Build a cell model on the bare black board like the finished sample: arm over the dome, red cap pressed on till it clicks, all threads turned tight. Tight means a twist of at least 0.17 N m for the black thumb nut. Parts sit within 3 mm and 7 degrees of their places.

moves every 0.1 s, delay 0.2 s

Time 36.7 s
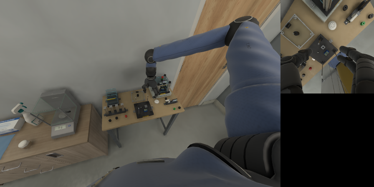C548 R522660398505600497571494429075t500444677i515542674m485539669e615534374 E486548

R513494507501538499500t500512487e509490494
R512496507501538499500t500508495i500497497m500498499e510495494
R512498507501538500500t500507503i500494497m500493498e513505493
R513501507501539500500t500499501i500501500m500500499e516509492
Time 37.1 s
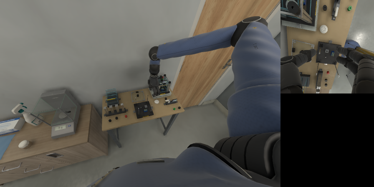C548 R527658402503600496522495403056t500459668i515537665m485538665e619531371 E486548

R513502507502538499500t500502495i500501500m500501500
R513504507502538499500t500505495i500498500m500498500
R512507507502538499500t500500495i500502500m500502501
R512511506502538500500e511514494
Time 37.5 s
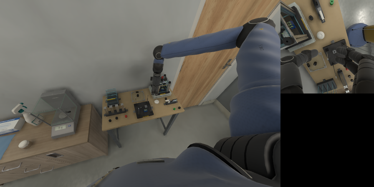C548 R533659405501600496466497406051t500462667i515536664m485536664e625535368 E486548

R512515506502538500500e512514494
R513521507502538499500e509518496
R512528507502536499500e508521497
R510538505502530499500e505525499
